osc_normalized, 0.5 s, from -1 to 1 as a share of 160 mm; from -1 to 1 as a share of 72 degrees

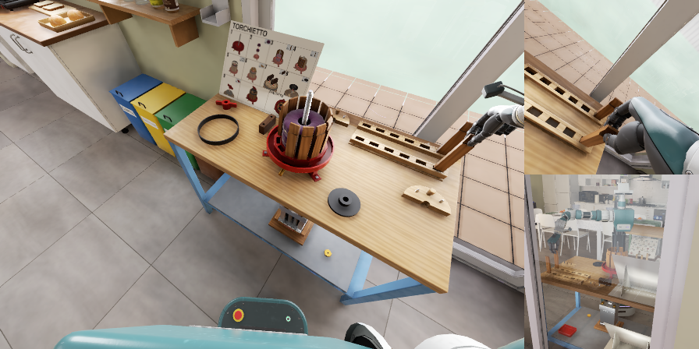R 574 -575 164, 0 1 -100, 87 -50 -1, 5, tips 14 38 125, 23 57 125, 6 58 125, -10 43 56, -22 41 51. Base. Camera 126 -2 575, 58 4 -81, 6 -100 0

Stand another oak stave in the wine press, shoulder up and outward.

[-0.239, 0.599, 0.204, -0.023, -0.016, -0.056, 1.00, 0.000, 0.000, 0.000, 0.000, 0.000, 0.000, 0.000, 0.000, 0.000, 0.000, 0.000, 0.000, 0.000, 0.000, 0.000, 0.000, 0.000, 0.000]
